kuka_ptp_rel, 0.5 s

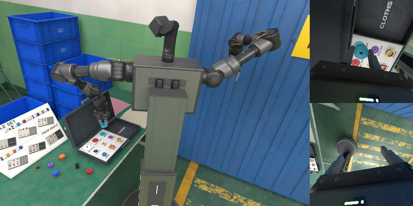R joints -12 126 12 120 -69 29 133, 375 -493 1298, 0 0 -100, -1 -100 0, 110. L joints 64 73 -123 128 -32 -40 -83, 254 395 923, 12 -6 -99, -45 -89 0, 40. Torso joints 934. Base. Camera -997 122 1845, 87 -6 -50, -3 -100 8

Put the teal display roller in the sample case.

R: PTP_REL {A1 0.08, A2 0.03, A3 -0.08, A4 -0.25, A5 -0.09, A6 0.17, A7 -0.29}
L: PTP_REL {A1 -9.66, A2 -2.36, A3 1.97, A4 -7.59, A5 11.03, A6 1.36, A7 -8.52}
L: GRIP(30.0)
SET_torso({t1 -1.3})
